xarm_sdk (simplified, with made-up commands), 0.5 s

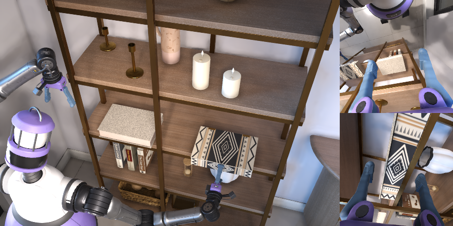R 440 -688 921, 100 0 0, 0 0 -100, 100. L 308 -17 1353, 0 0 -100, 0 100 0, 100. Camera -595 -778 2354, 67 22 -71, 29 -96 -2
right.set_servo_cartesian([439.8, -688.3, 921.4, -89.9, 0.1, -90.1])
right.set_gripper_position(850)
left.set_servo_cartesian([307.8, -17.1, 1352.8, -179.9, 0.1, -180.0])
left.set_gripper_position(850)

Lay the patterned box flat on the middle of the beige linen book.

right.set_servo_cartesian([477.5, -688.4, 921.2, -90.0, 0.1, -90.2])
